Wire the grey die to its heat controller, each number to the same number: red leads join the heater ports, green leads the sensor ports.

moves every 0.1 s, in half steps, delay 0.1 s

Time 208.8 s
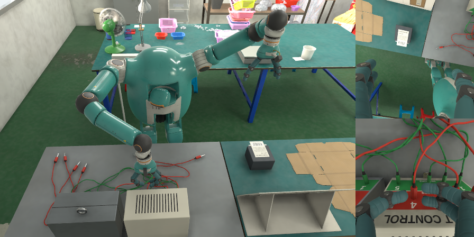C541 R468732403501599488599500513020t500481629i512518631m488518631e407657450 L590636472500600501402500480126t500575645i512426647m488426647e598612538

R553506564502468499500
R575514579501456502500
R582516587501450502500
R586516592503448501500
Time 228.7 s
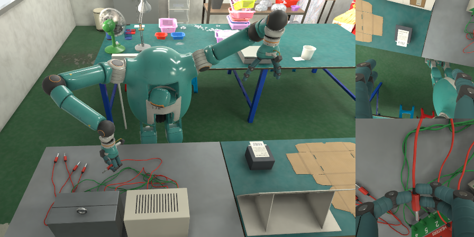C541 R421737429496600494583500444005t500488628i512508630m488513630e367649471 L590636472500600501402500480126t500575645i512426647m488426647e598612538

R447492425498428501500e501502497
R456504432498438501500
R473526451499460503500
R490540467498480501500
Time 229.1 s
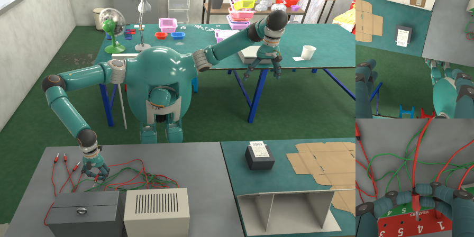C541 R410735414500600493599500488005t500488628i512508630m488513630e367650471 L590636472500600501402500480126t500575645i512426647m488426647e598613537

R497538484
R500522494
R501508497
R500504500
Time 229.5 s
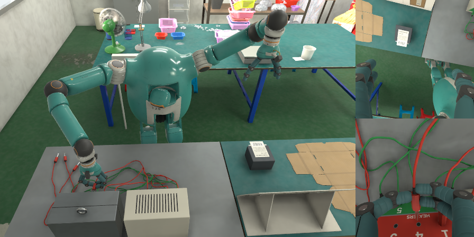C541 R408742407500600493600500502005t500488628i512508630m488513630e369654468 L590636472500600501402500480126t500575645i512426647m488426647e598613538

hold
hold
R502500495
R501500487503500501500
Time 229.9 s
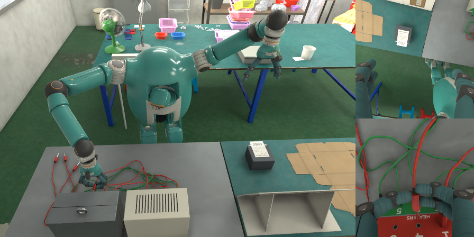C541 R408743407500600492600500502005t500488628i512508630m488513630e369655468 L590636472500600501402500480126t500575645i512426647m488426647e598613538

R502500480
R503500477
R502500480
R500500480
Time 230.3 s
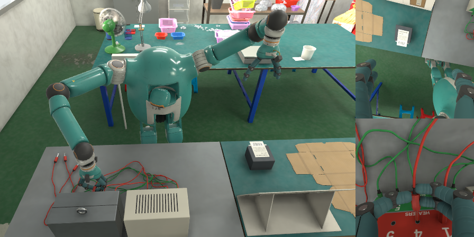C541 R408743404500600494600500502005t500488628i512508630m488513630e372656465 L590636472500600501402500480126t500575645i512426647m488426647e598613538

R500500480
R500500480
R502498475
R504500468
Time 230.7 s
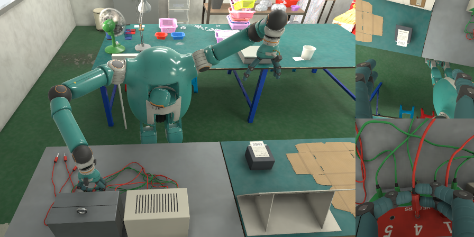C541 R408743400500600494600500502005t500488628i512508630m488513630e374657464 L590636472500600500402500480126t500575645i512426647m488426647e598613538

R504500464500500500500
R504500464e527504482
R504500459
R504498457
